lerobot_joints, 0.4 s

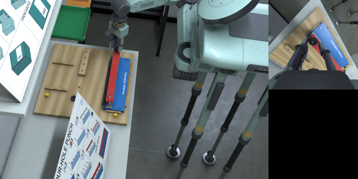R joints 91 112 -70 122 119 -94 164, 561 -142 959, 0 0 -100, -78 62 0, 35. Torso joints 598. Base. Camera 483 1234 2311, -2 -64 -77, -99 -9 10
{"j1.pos": 91.0, "j2.pos": 112.4, "j3.pos": -70.1, "j4.pos": 122.2, "j5.pos": 119.4, "j6.pos": -93.6, "j7.pos": 164.5, "grip.pos": 29, "t1.pos": 597.9, "forward.pos": 0.0, "left.pos": 0.0, "turn_left.pos": 0.0}

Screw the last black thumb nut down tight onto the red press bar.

{"j1.pos": 76.1, "j2.pos": 113.0, "j3.pos": -70.9, "j4.pos": 117.7, "j5.pos": 119.3, "j6.pos": -94.9, "j7.pos": 160.4, "grip.pos": 34, "t1.pos": 598.1, "forward.pos": 0.0, "left.pos": 0.1, "turn_left.pos": 0.0}
